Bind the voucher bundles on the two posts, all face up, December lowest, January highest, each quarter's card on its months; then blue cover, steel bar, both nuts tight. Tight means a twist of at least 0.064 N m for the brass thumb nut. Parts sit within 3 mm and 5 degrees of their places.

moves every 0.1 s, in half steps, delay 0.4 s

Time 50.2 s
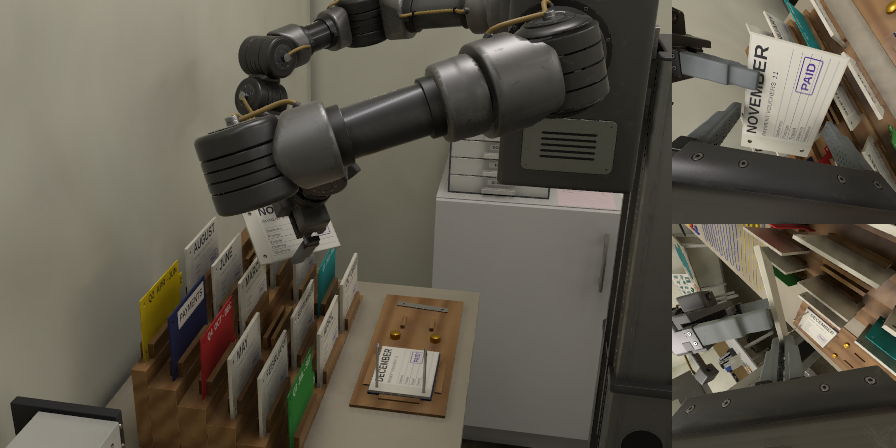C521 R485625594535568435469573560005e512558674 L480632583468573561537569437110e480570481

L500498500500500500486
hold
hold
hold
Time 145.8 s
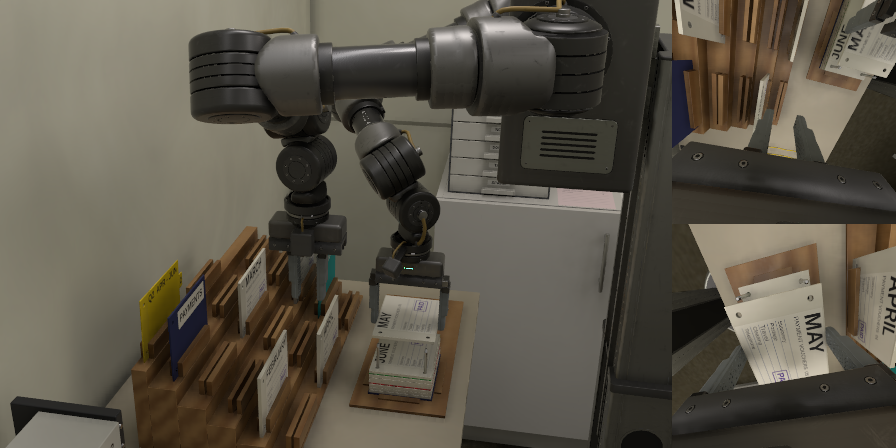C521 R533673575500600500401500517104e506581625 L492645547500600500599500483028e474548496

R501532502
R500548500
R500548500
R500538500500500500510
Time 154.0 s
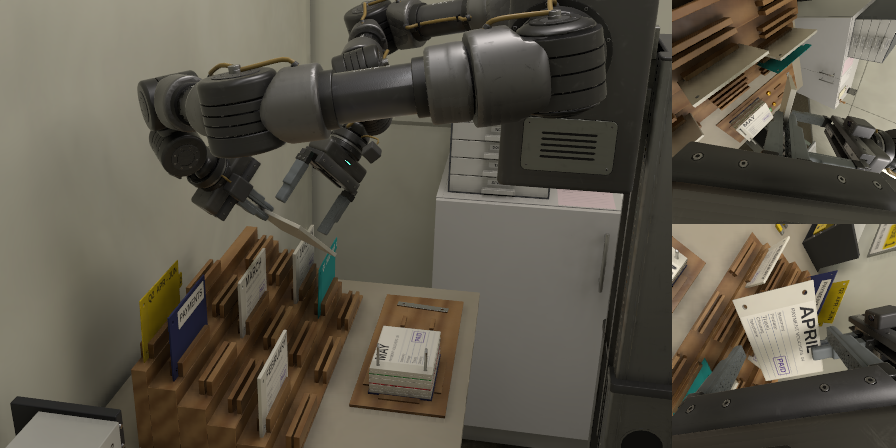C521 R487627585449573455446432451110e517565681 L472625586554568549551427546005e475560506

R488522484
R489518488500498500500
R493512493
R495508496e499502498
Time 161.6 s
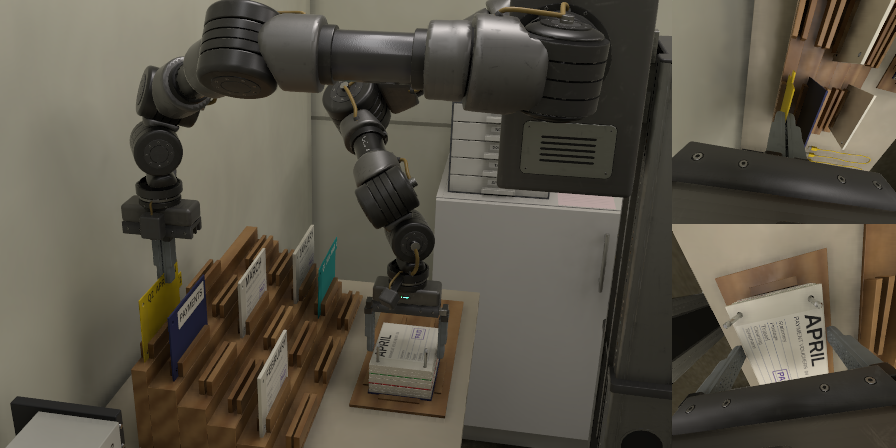C521 R532684572500600500401500517110e510589623 L436641552500600500598500482001e475543513

R462432519497476520500 L529440524504482482500
R456444521493474522500 L536476531507476475500
R455446522493472525500 L541502537508474473500
R455448522493472525500e489432525 L541514537506472474500
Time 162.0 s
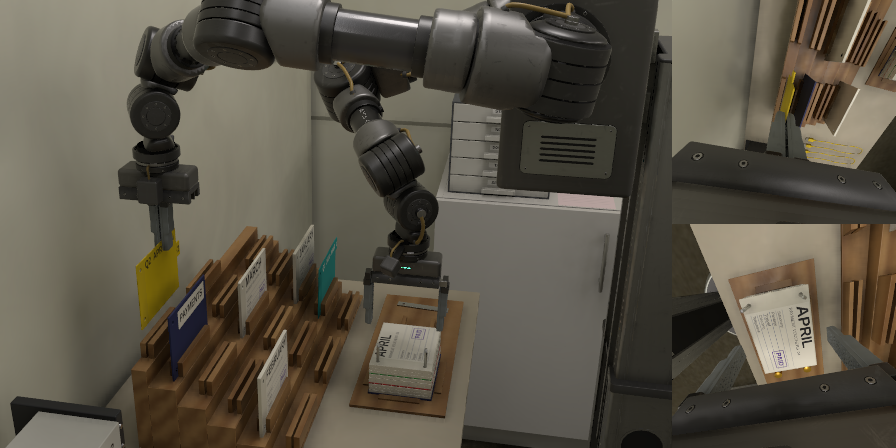C521 R531671573498600499401498515110e504577622 L436627552500600500598500483001e476531510

R456448521495474523500e490428527 L543514536506472474500
R456446521495472523500e497440541 L544514535508472473500
R458446520495472523500 L543512536509474474500e497528502
R456446521493472525500 L541512537509474474500e497522495
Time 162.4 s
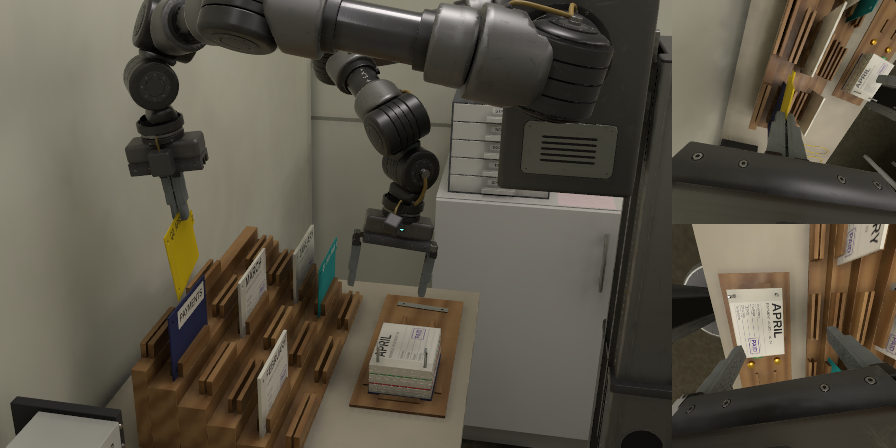C521 R522655577482598492402481496110e500563626 L444617559515599506599485499001e476530513

R457448523492474523500 L541510537508472473500e496524491
R457448523493474525500 L541512537508472473500
R458446520493472525500 L539510538509472474500
R459446519495472523500 L541510537509472474500
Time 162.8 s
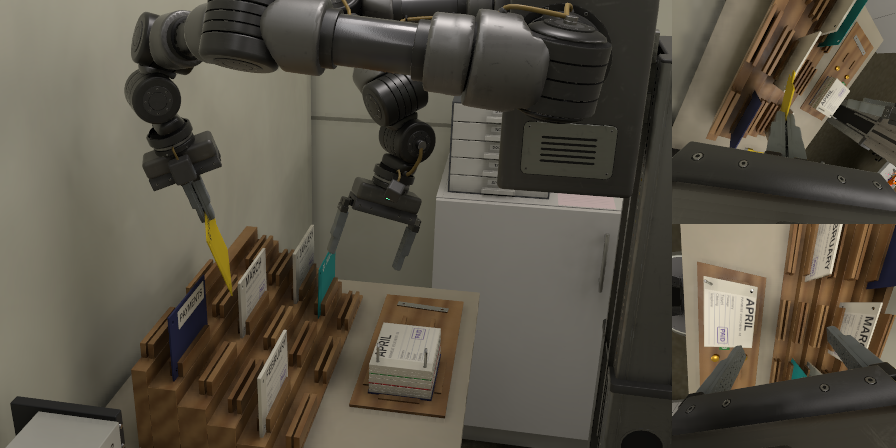C521 R512643582467593483409464477110e499550635 L453620566532593516592465517001e475537515

R458448517493472522500 L541510537508472473500
R451460510492472523500 L541510537508474473500
R445480502493476522500 L538510537507474475500
R450506491496484515500 L529508531506478481500
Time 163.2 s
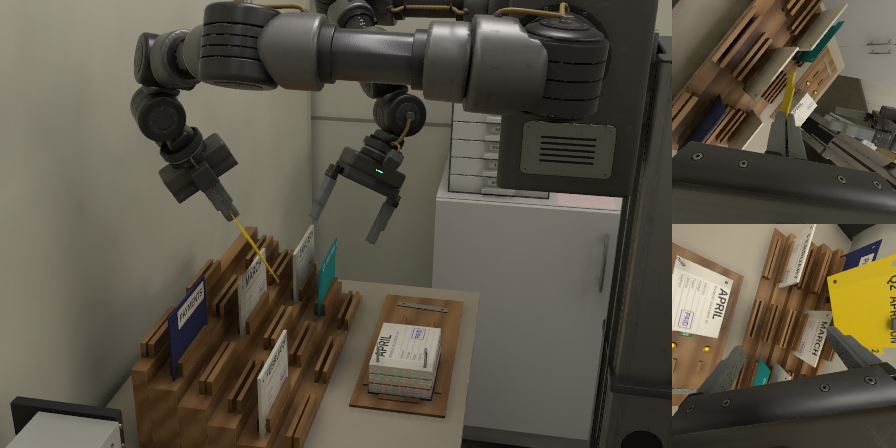C521 R503632586456585470423447463110e503546655 L461623575545585529579447532001e475543513

R462524481497492507500 L521504519506484484500
R478520483498496504500 L510502507
R494508492
hold
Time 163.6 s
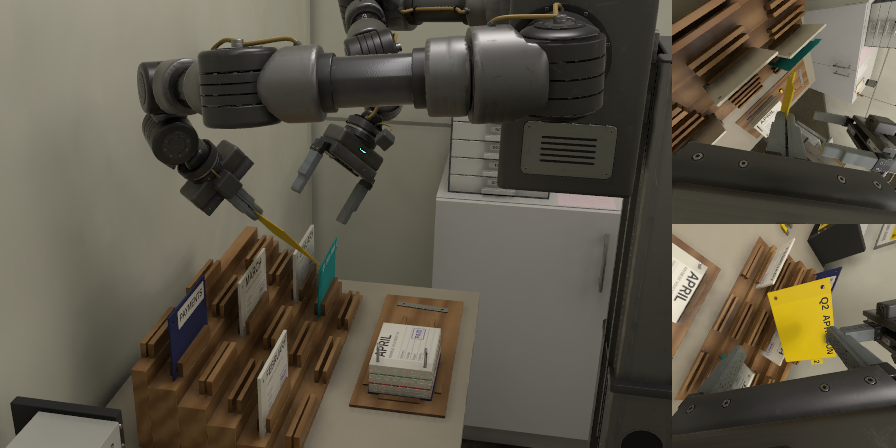C521 R493624588450575457441434452110e514555679 L470625583553573543559432544001e475555508

hold
hold
hold
R499500496
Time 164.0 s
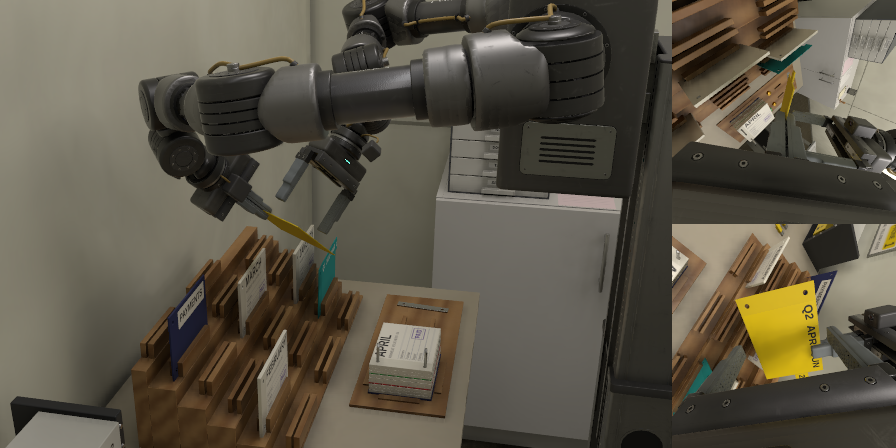C521 R487627585450573454446432451110e517563681 L472626585554568549551427546001e475560506

L500500497
R500500497
hold
hold
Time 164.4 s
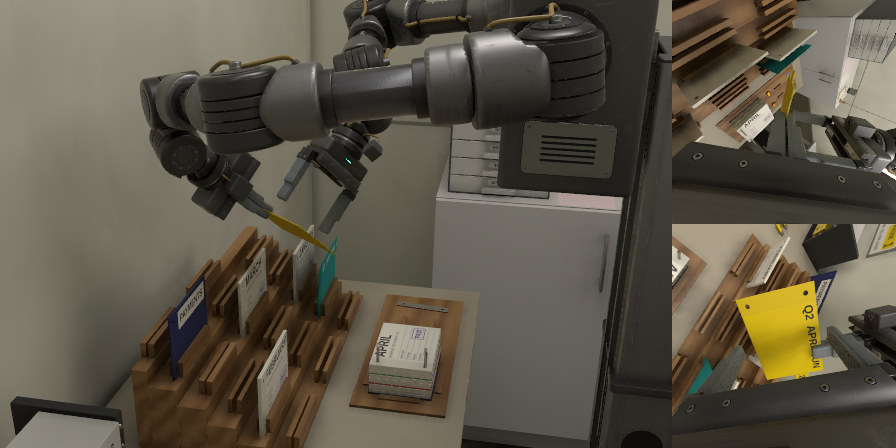C521 R488627586449573454446432451110e517563681 L472625586554568549551427546001e475560506

hold
R493512490
R486522483
R486524483500500497500
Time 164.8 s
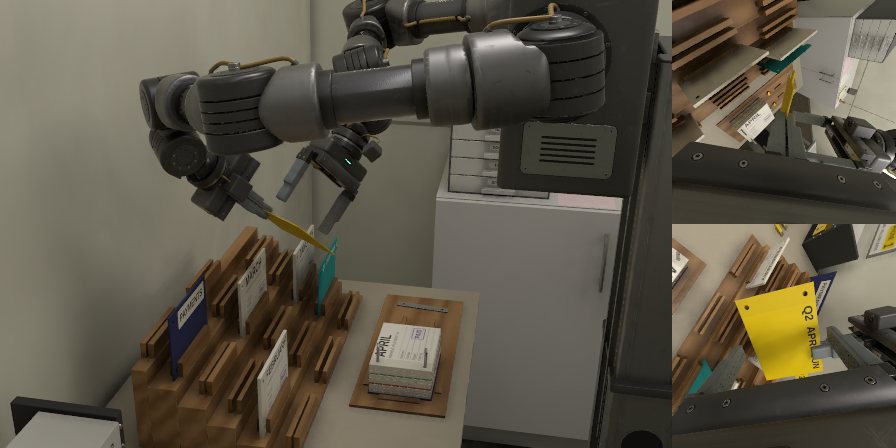C521 R488627585449573454446432451110e516563681 L472626586554568549551427546001e475560506

R487518489
R493512493500500500500
R497506495
R499502498
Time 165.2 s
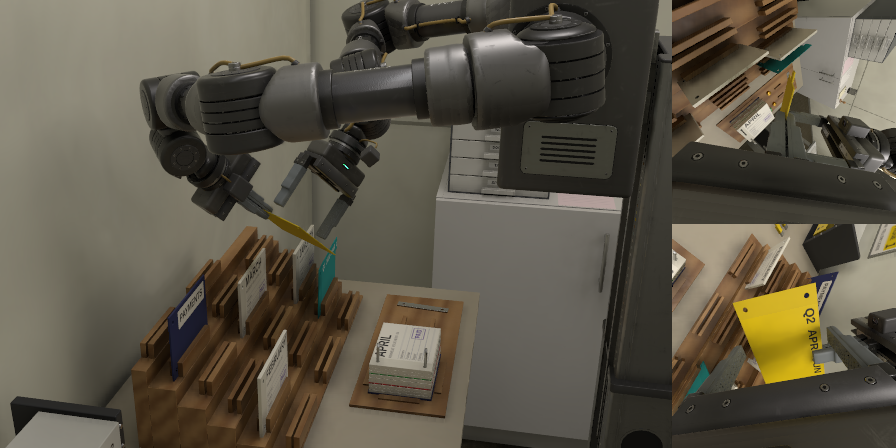C521 R486629583449573454446432451110e516565679 L472626586554568549551427546001e475560506

hold
R500500500
R499500498500500500486
hold
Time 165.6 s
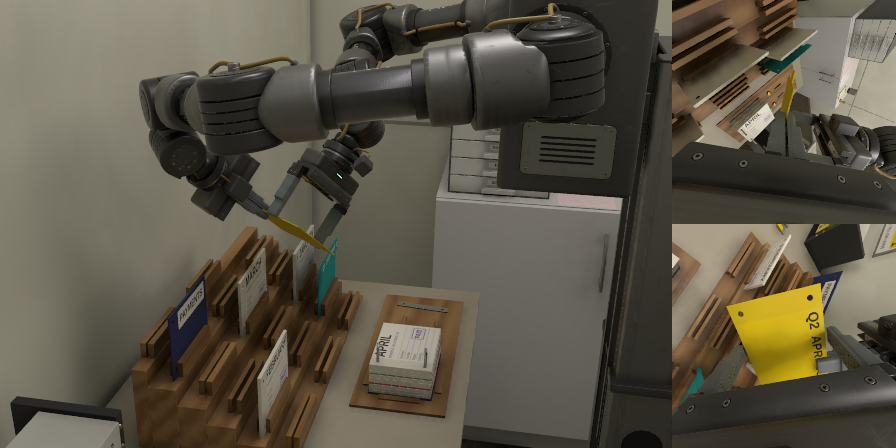C521 R484632582450574454445432451110e515568677 L472626586554568549551427546001e475560506

hold
hold
hold
hold
R500498500500500500490
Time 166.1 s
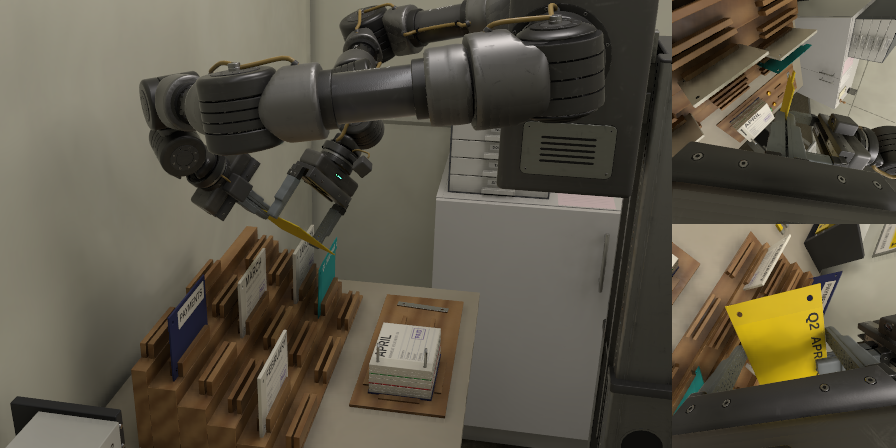C521 R484633581450574454445432451104e515568677 L472626586554568549551427546001e475560506

L500500500500500500527
hold
hold
hold
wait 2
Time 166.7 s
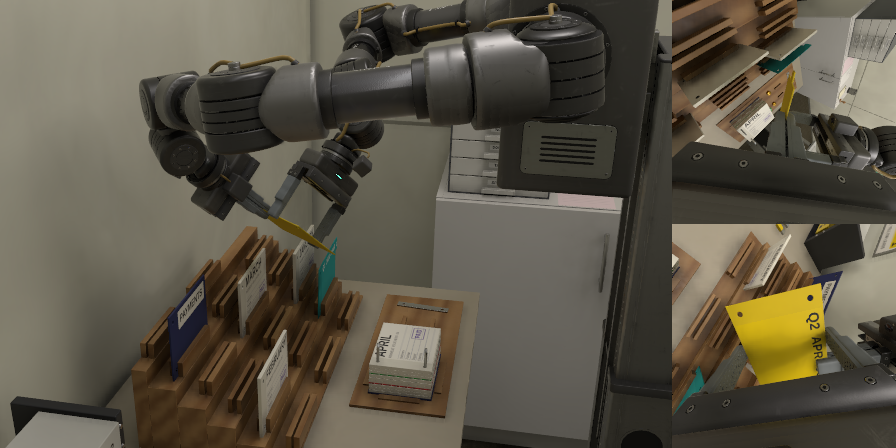C521 R484633581450574454445432451104e515568677 L472625586555568549551427546006e475560506

R503502500500502500500 L499496498
R512510499502506496500 L486482488
R522518497503510490500 L474468477
R531528495504516485500 L471468476499508508500
R540536494504520482500e468486444 L477480482496518518500
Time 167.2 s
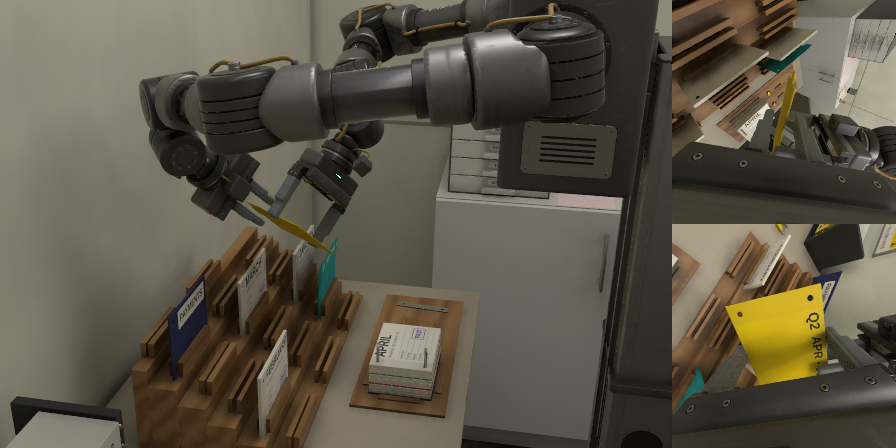C521 R484632581450574454445432451104e515568677 L472626586554568549551427546028e475560506

R544538496506524481500e463486433 L492498499493524522500
R545538498508524480500 L503514510492526523500
R545538498508524480500 L509520516491526526500
R545538498508524480500 L509520516492526527500
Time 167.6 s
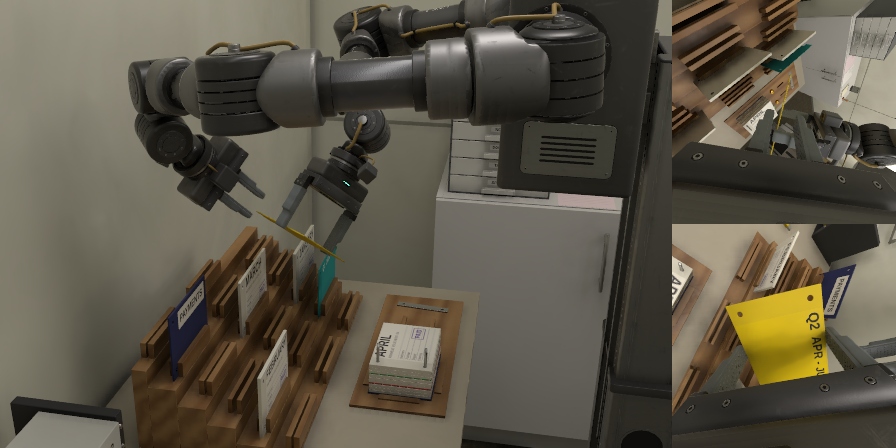C521 R489637581452578460435438455104e512568672 L467620582553571546556430544028e474554506

R545538495505524479500 L506520513494526526500
R547538494505524479500 L508522514493528525500
R547538494508522480500 L506520515493526525500
R547536496508522480500e489500432 L506520518491526526500
